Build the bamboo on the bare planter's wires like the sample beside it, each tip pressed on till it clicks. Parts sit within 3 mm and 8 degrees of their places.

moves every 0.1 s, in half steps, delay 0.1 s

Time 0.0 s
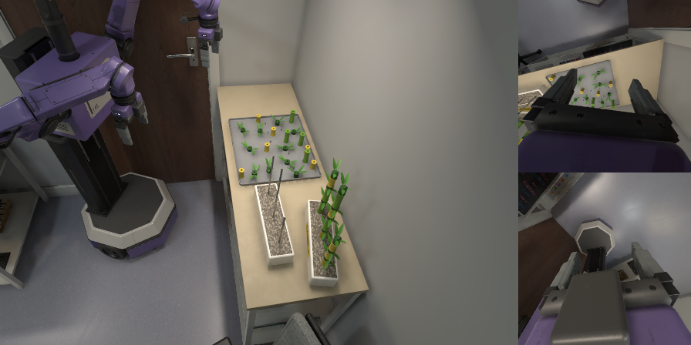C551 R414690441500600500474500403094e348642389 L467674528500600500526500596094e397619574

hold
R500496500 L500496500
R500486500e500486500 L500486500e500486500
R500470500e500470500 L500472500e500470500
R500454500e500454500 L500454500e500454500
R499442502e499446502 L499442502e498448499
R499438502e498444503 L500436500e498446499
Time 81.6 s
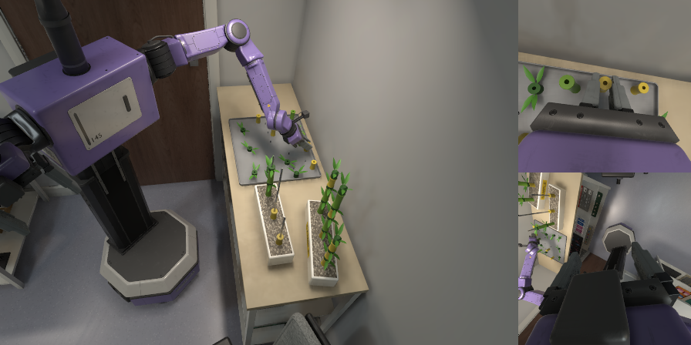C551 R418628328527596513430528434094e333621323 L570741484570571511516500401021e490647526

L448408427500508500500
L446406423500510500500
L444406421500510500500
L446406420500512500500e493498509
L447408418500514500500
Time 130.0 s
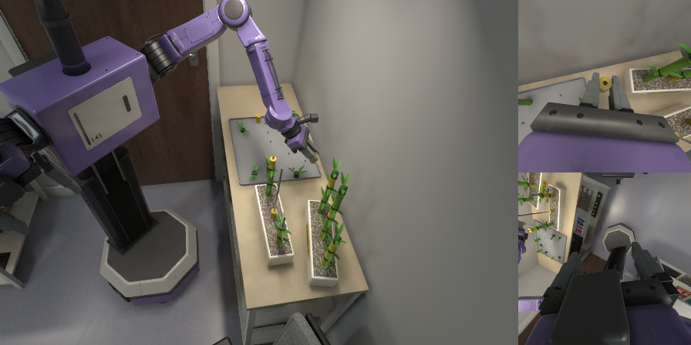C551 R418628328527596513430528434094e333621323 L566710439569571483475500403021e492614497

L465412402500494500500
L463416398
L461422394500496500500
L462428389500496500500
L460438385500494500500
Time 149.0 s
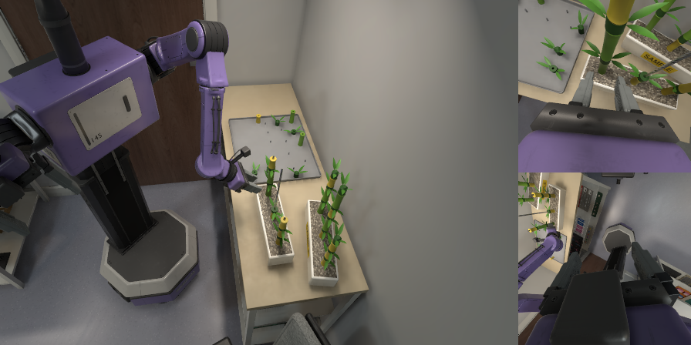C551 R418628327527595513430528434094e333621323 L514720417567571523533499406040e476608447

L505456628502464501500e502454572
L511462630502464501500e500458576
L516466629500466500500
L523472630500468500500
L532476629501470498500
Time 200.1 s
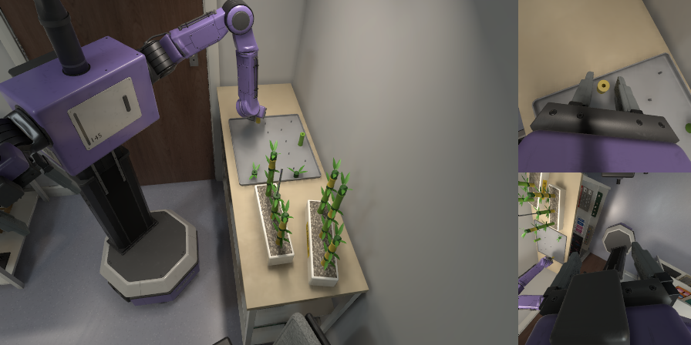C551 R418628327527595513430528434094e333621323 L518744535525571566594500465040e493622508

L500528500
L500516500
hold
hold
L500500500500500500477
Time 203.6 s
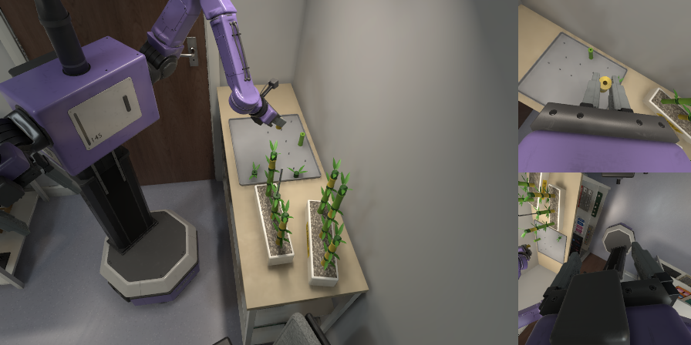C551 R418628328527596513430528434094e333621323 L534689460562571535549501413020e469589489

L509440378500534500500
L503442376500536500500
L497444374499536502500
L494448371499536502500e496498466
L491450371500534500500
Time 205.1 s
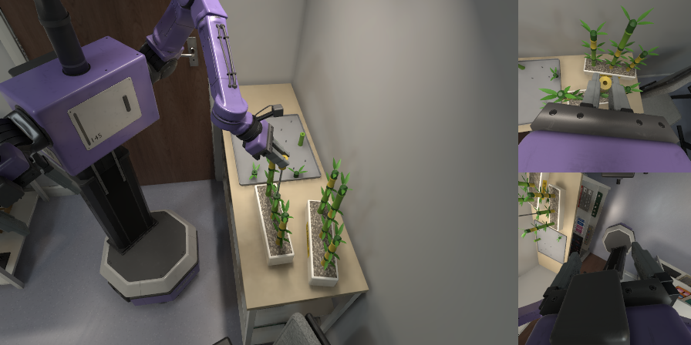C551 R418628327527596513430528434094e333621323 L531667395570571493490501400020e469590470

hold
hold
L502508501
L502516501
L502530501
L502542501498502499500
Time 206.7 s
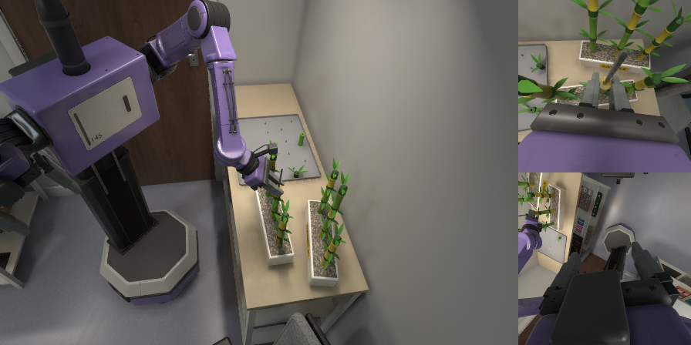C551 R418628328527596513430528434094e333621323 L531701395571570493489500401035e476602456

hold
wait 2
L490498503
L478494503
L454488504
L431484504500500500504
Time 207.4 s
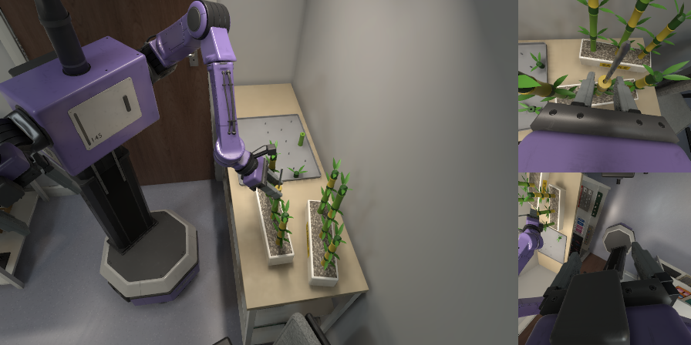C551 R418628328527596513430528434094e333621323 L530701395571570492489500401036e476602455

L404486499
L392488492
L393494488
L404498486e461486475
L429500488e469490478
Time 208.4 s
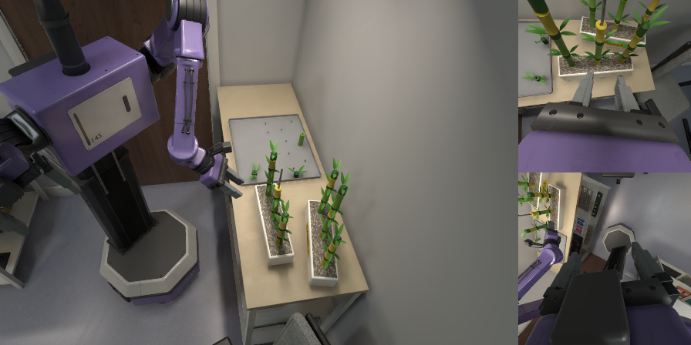C551 R418628328527596513430528434094e333621323 L500699393571570492489500401040e464595451

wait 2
L500504500500502503500
L500512497502510507500
L501524496506520512500e537514518
L501538493509532517500e556524529
L499552494513546523500e575536543
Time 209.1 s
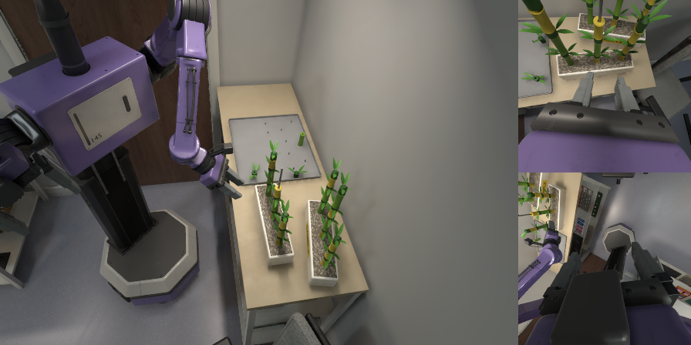C551 R418628327527595513430528434094e333621323 L500700392568573490484501401040e466596452

L495566496512558527500e585546556
L490576500509568527500e594560571
L485582506505576526500e599576584
L478586516502584524500e597590600
L472588526495586519500e588602611
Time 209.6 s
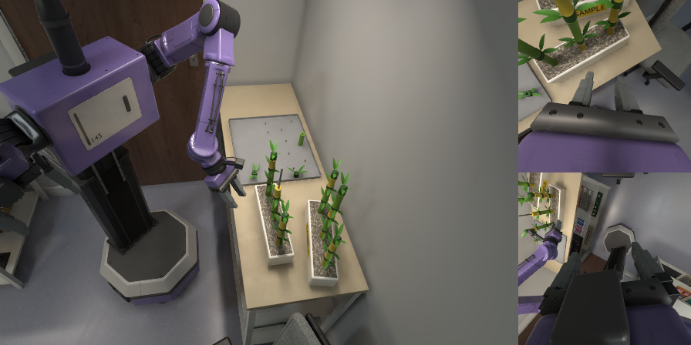C551 R418628327527595513430528434094e333621323 L499714392545585472444502417040e485607464

L463586537489586514500e572610622
L458582548483584509500e553614627
L454574556478580503500e534612633
L451566563474572498500e515606631
L450556565473564492500e498596623
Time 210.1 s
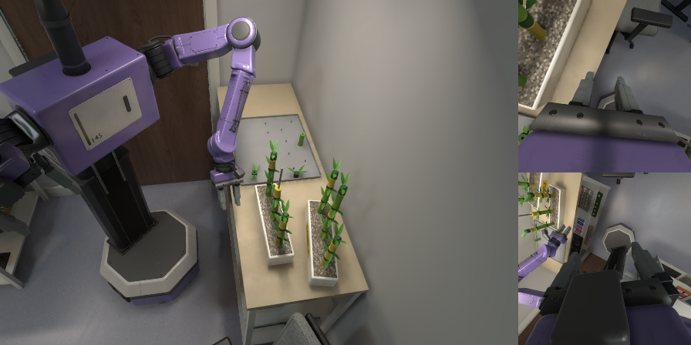C551 R418628328527595513430528434094e333621323 L491732399510585448406491466040e500630489

L450546565475556490500e485580610
L453536560476546489500
L461528553479536488500
L470520542485526491500
L478514528491518493500
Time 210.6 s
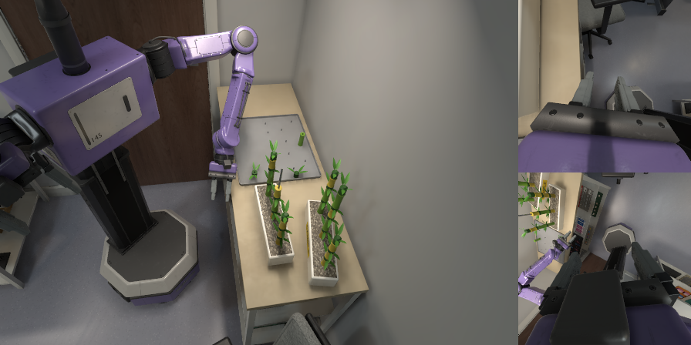C551 R418628328527595513430528434094e333621323 L481742413492574433400496508040e497647512

L488508516495510496500
hold
hold
hold
L502498501
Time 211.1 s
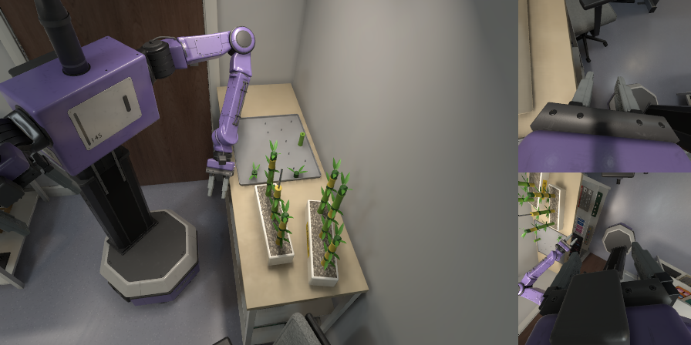C551 R418628328527596513430528434094e333621323 L479744417489571430401500516040e495649517

L508498509
L518498519
L535500537
L552500553
L565500566
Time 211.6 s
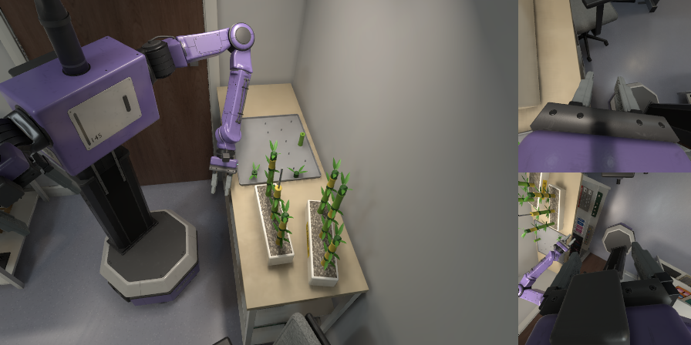C551 R418628328527596513430528434094e333621323 L482744421489571430401500516040e494646518

L570500572
L572500576
L574500578
L574500578
L572500576
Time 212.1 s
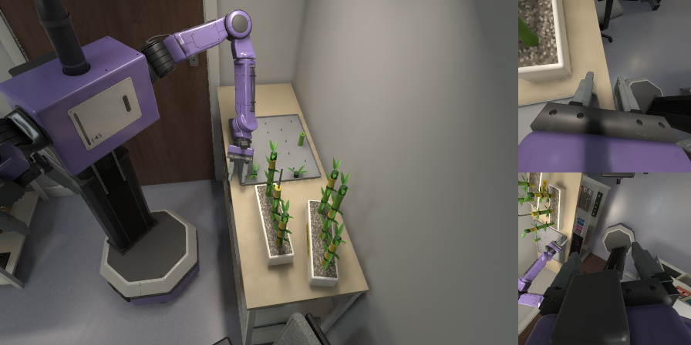C551 R418628328527595513430528434094e333621323 L498744436489571430401500516040e492636521

L572502574
L567502570e498484496
L554500554
L536500538
L520500520
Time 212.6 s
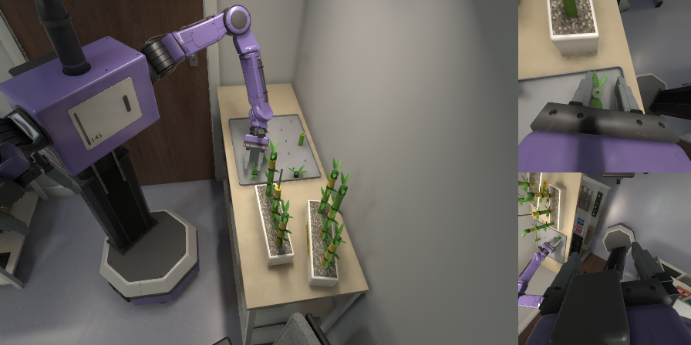C551 R418628328527596513430528434094e333621323 L512744451489571430401500516040e490632521

hold
hold
hold
L498510499
L498522499498500499500
L500534500
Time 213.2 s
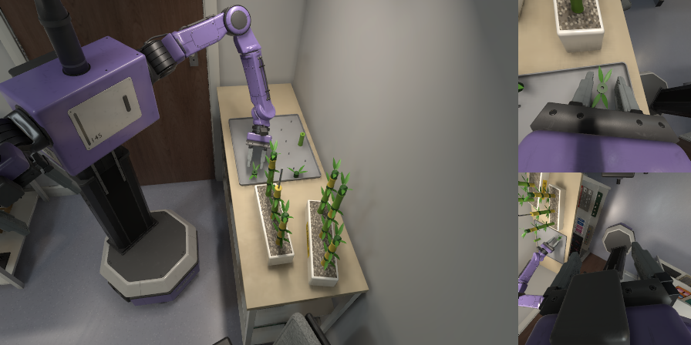C551 R418628328527596513430528434094e333621323 L513744453489571430401500516040e491632521

L502540501
L502538501
L499532502
L499520502
hold
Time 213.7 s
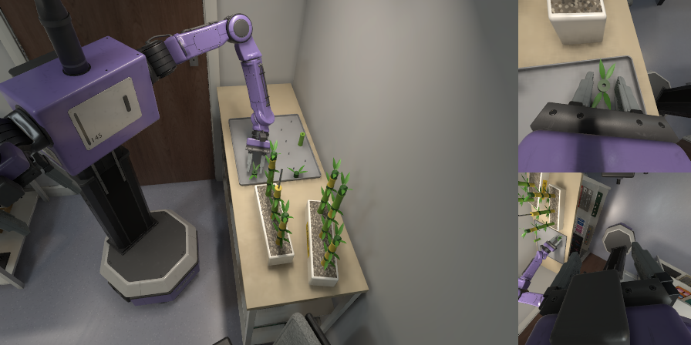C551 R418628328527596513430528434094e333621323 L513752453489570430401500516040e492639521

L500502500
L500500500500500500477
hold
hold
hold
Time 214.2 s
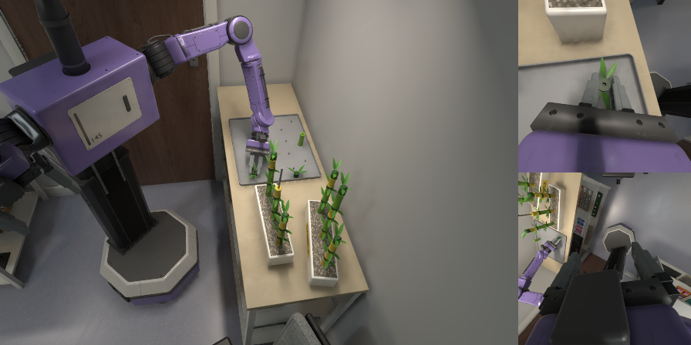C551 R418628328527596513430528434094e333621323 L513753453489570430401500516022e492640521

hold
L500500500500500500494
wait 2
L500488500
L498476499500498500500
L500466497500496500500
L499462492500494500500
L496456479500488500500
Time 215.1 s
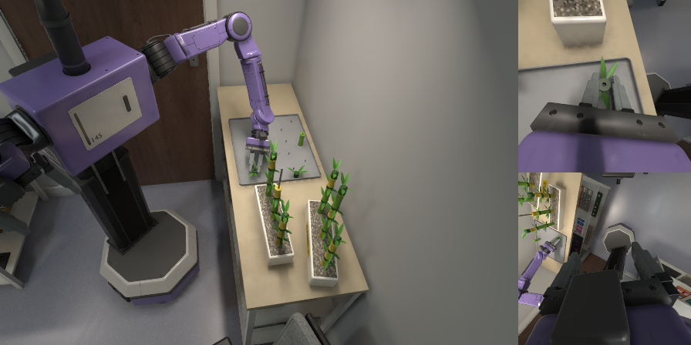C551 R418628328527596513430528434094e333621323 L513749453490570430401500514022e491638522

L493446459500480500500
L489436436500470500500
L485428415500462500500
L481424404500458500500
L482420400500458500500
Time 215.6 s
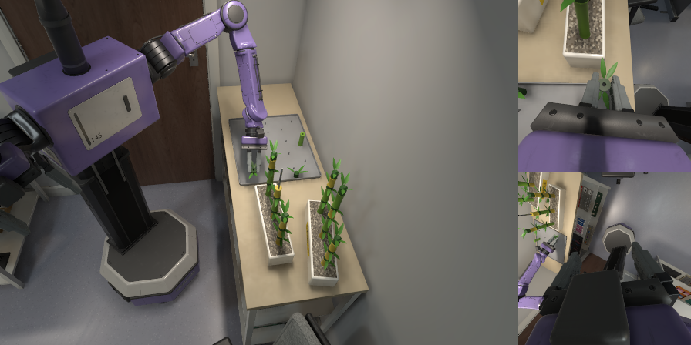C551 R418628328527596513430528434094e333621323 L511736441504571429400500495022e488630524

L483416401500458500500
L487412406500456500500
L489404413500454500500e511526496
L494396422500452500500
L497390432498452499500
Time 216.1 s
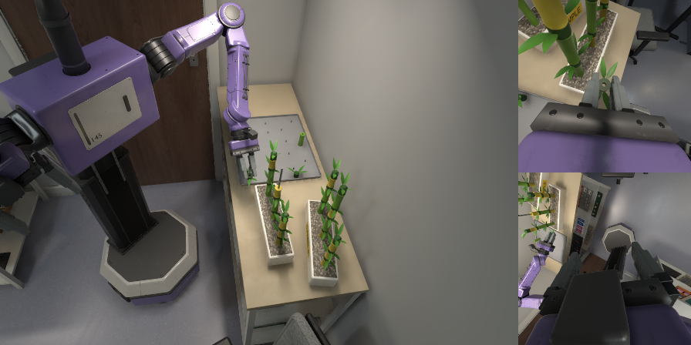C551 R418628328527596513430528434094e333621323 L508717420526571435407500463022e486636528

L499386439498452499500
L503386447498452499500
L509388456500452500500
L517392465500452500500
L523398470500454500500
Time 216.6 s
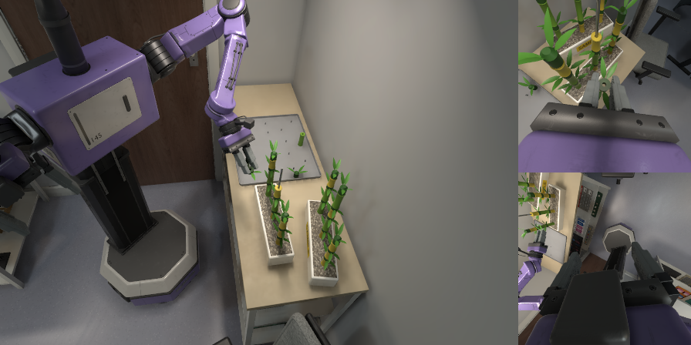C551 R418628328527596513430528434094e333621323 L509693408548571448426500433022e490623515

L531408473500454500500
L536418477500452500500
L543432478500452500500
L547442478500452500500
L554454476500454500500
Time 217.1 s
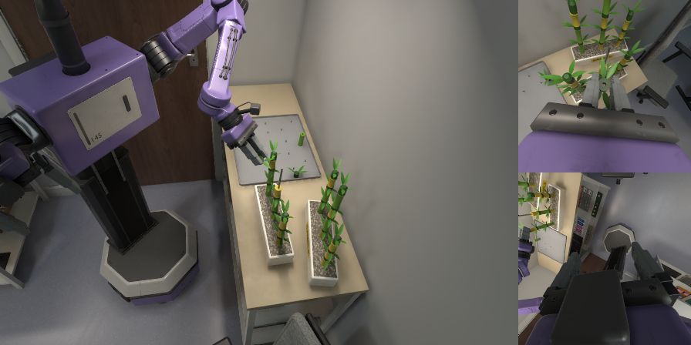C551 R418628328527596513430528434094e333621323 L516675402563571468454500411022e488608501

L558468474500454500500
L559482473500458497500
L555496472500464497500
L541504476500474497500
L529508482500482500500
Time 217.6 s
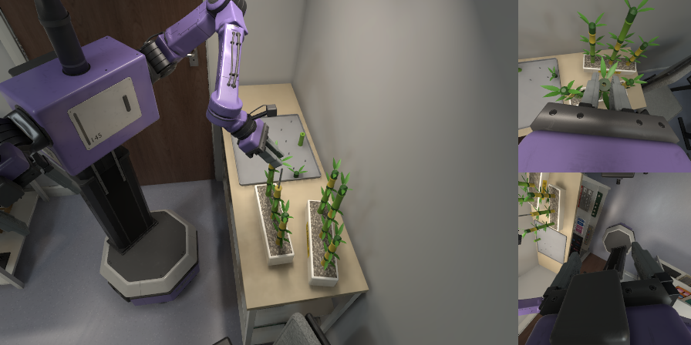C551 R418628327527596513430528434094e333621323 L528670397570571489484500401022e486604484

L515506491
hold
hold
hold
hold
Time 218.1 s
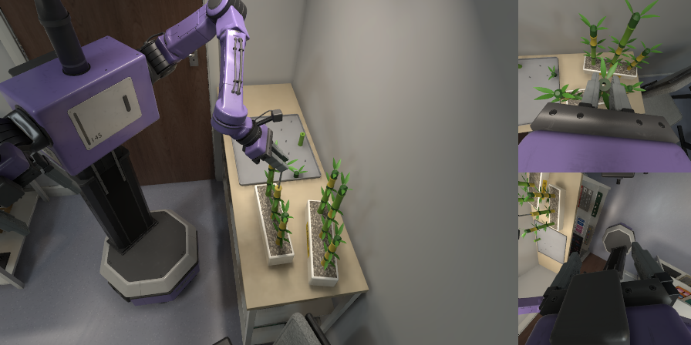C551 R418628328527596513430528434094e333621323 L531671395570571493490500400022e486605478

L503506500
L503516500
L503528500
L502540501
L502564501
L500588500
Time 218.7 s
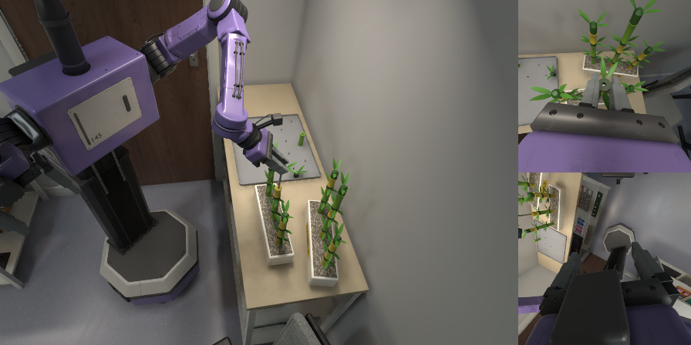C551 R418628328527596513430528434094e333621323 L531675395570571493490500400022e487606477

L500594500
L500588500
L499564502e509522479
L499544502498500499519
L500522500
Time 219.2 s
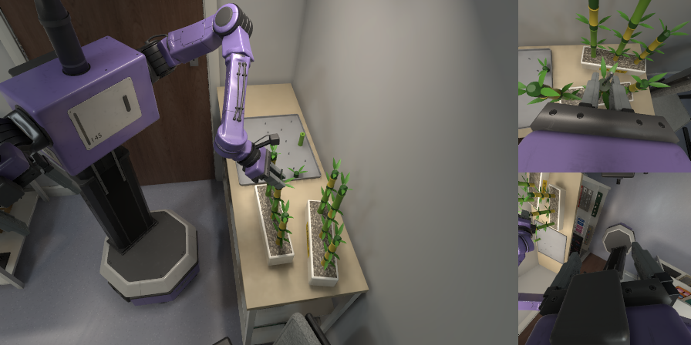C551 R418628328527596513430528434094e333621323 L531693395570571493490500400022e491613472

L499510502500500500500
hold
hold
hold
L492498501
L480498502
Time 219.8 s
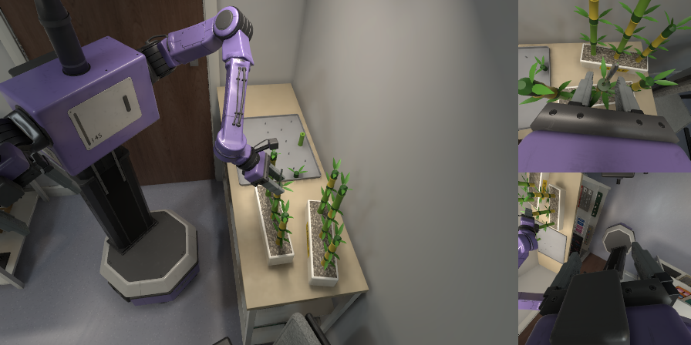C551 R418628328527596513430528434094e333621323 L531695395571571493490500401041e491614471

L461496505
L450496509
L454496517
L466498527
L486500535
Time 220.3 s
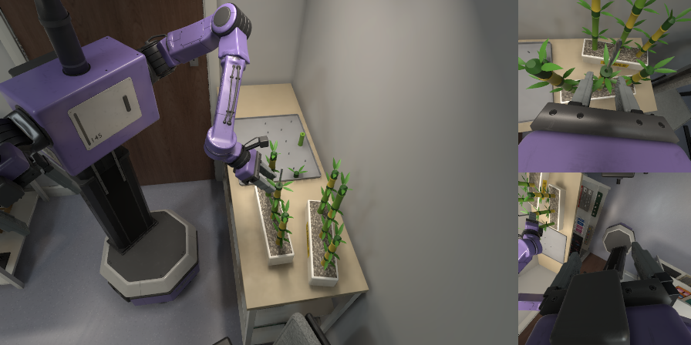C551 R418628328527596513430528434094e333621323 L524695396571570493490500401041e490611471

L498500539
L502502537
L502500530
L501500518
hold
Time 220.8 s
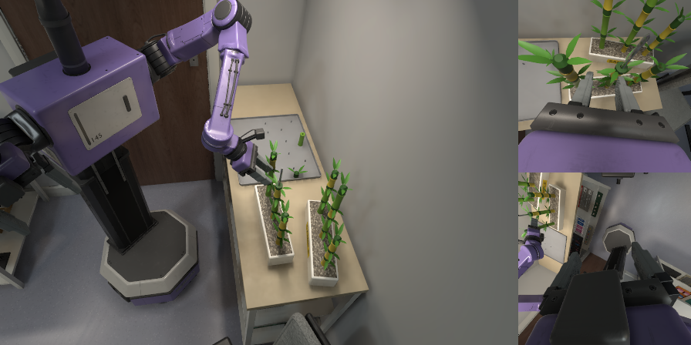C551 R418628328527596513430528434094e333621323 L522695404571571493490500401041e490610477

hold
L500500500500500500477
hold
hold
hold
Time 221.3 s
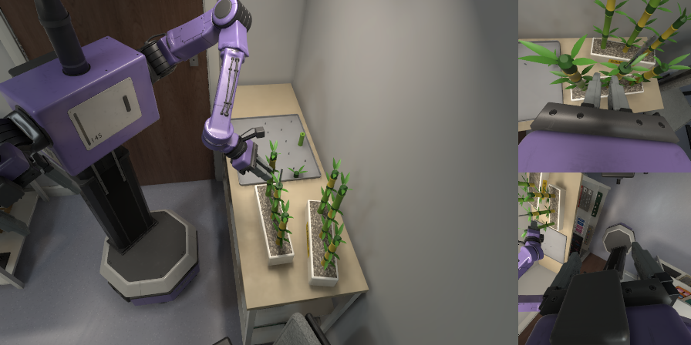C551 R418628328527596513430528434094e333621323 L522695405570571493490500401018e490610479

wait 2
L503500502
L505500504
L505500504
L503498502
hold
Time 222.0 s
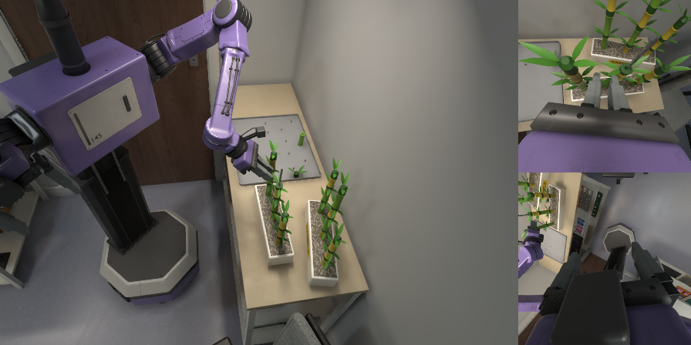C551 R418628328527596513430528434094e333621323 L523695405570571493490500401018e490610479

hold
L500500500
L498500499
L488498499
L477496500500500500522
L470494502500498500500
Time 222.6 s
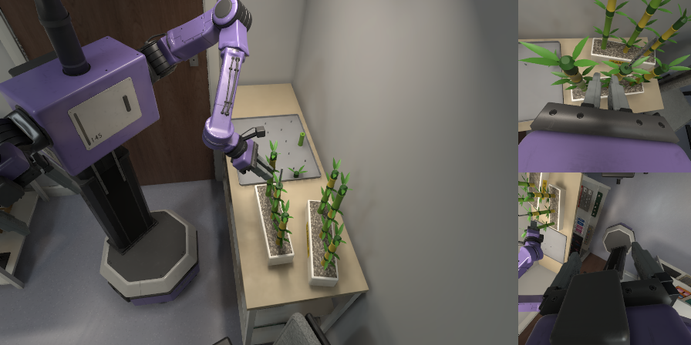C551 R418628328527596513430528434094e333621323 L522695405570571493490500401018e490610479

L469496507500496500500
L472504524500492500500
L473514545500486500500
L475528574500478500500
L478538597500472500500
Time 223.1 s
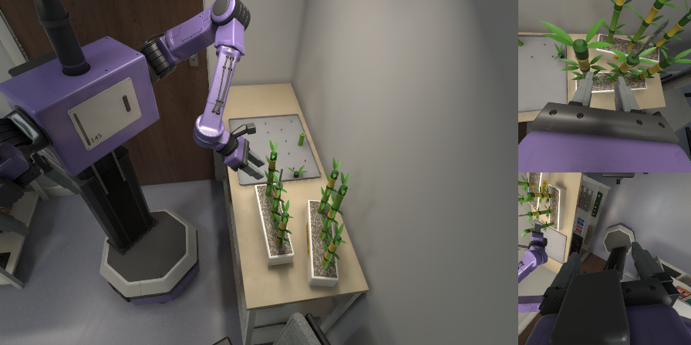C551 R418628327527595513430528434094e333621323 L516695410571571497496500400040e489608479

L484546612500470500500
L492550621500470500500
L506552623500472500500e508512549
L520552622502474501500
L535550618502476501500
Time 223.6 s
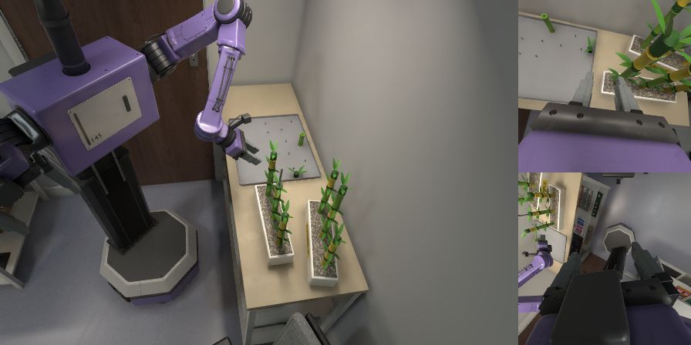C551 R418628328527595513430528434094e333621323 L514706434570570511517499401040e491610487

L551548613502478501500
L565546606500482500500
L576544602500486500500
L584542598501490498500
L590538596501492498500e491528564
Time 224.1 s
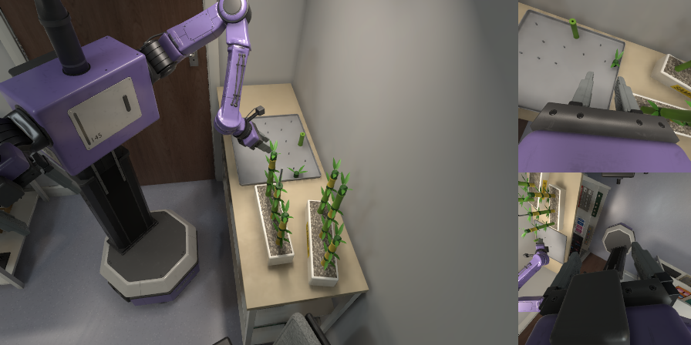C551 R418628328527595513430528434094e333621323 L527716458567571521530500405040e491616503

L593536592501494498500
L596534592500494500500
L596534592500494500500
L593534595500494500500
L590536596501494498500
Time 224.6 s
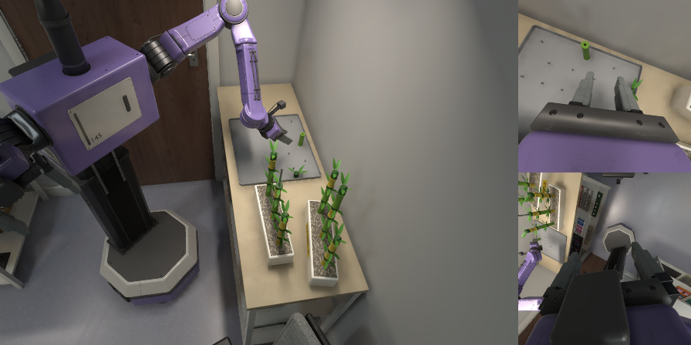C551 R418628328527595513430528434094e333621323 L547724478566571525535500406040e489623516

L586536595501494498500e497538530
L578536586501494498500e501534518
L564534575500494500500
L547530554
L529524538500496500500
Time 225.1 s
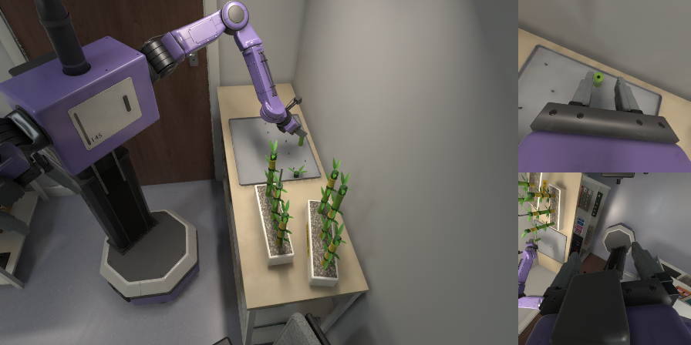C551 R418628328527595513430528434094e333621323 L563732496565571528540500408040e489631522

L515514519
hold
hold
hold
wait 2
L500510500
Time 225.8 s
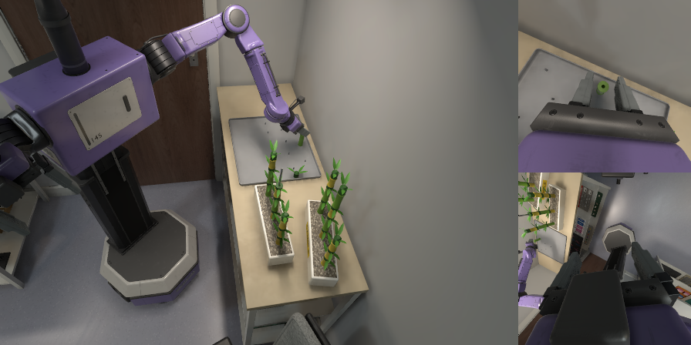C551 R418628328527596513430528434094e333621323 L566735500564571529541500409040e490634523

L501522498
L501534498
L501542498
L498540499
L498534499
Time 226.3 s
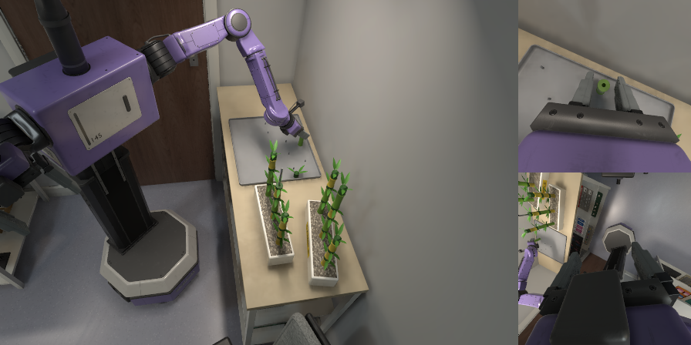C551 R418628328527596513430528434094e333621323 L566740500564571529541500409040e491637521

L498520499498500499500
hold
hold
L500500500500500500477
hold
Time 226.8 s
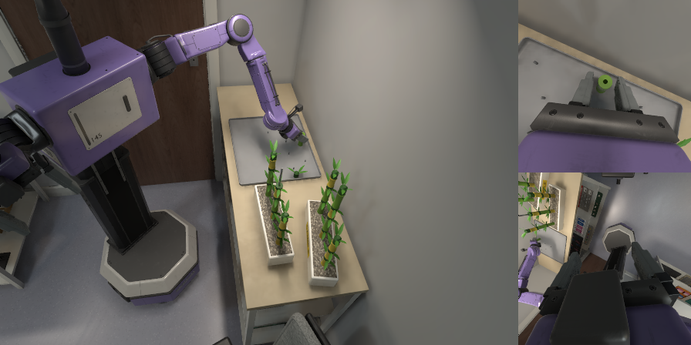C551 R418628328527596513430528434094e333621323 L566744499565571529541499409040e493639520

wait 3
L500500500500500500496
hold
hold
L500488500500500500504
L500476500
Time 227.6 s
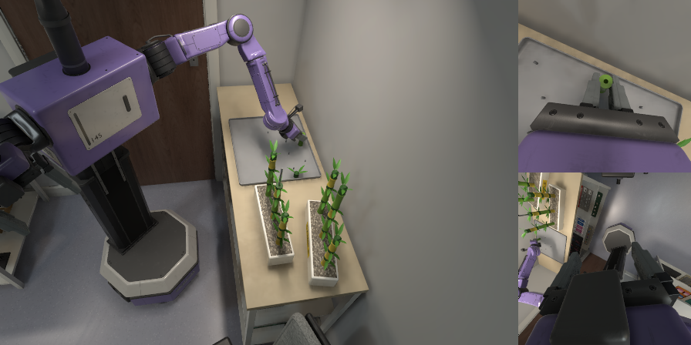C551 R418628328527596513430528434094e333621323 L566744499565571529541500409020e493639519

L498466496
L494460488500502500500
L487450467500504500500
L480436447500506500500
L476422426500508500500
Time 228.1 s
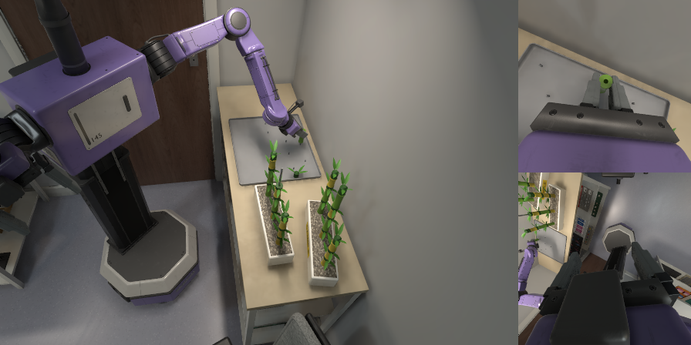C551 R418628328527596513430528434094e333621323 L565736496565571527539499408020e491636522

L471414417500508500500
L469412410503510500500e495436471
L468412407503510500500e494436465
L468412404500510500500e493440464
L468414404500512500500
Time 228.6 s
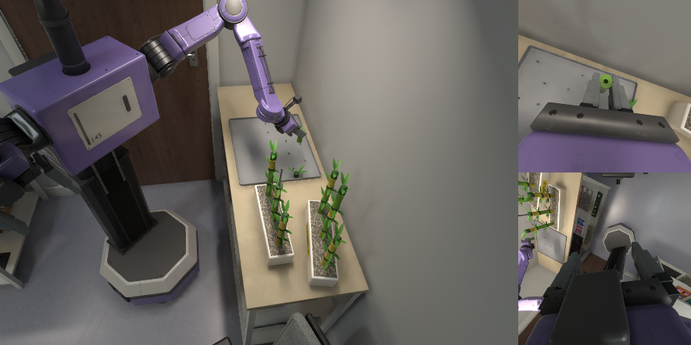C551 R418628328527596513430528434094e333621323 L559717478567570524533500406020e489624518

L469412403500516500500
L471414404500520500500
L472414405499524502500
L475414405499528502500
L475416402500532500500
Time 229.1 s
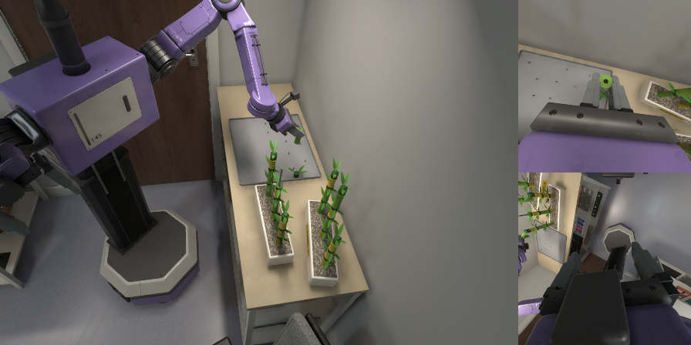C551 R418628328527596513430528434094e333621323 L552699457570571514520500402020e486613512

L475418402500534500500
L472420400500530500500
L470422398500524500500
L467426396500518500500
L464428393500512500500
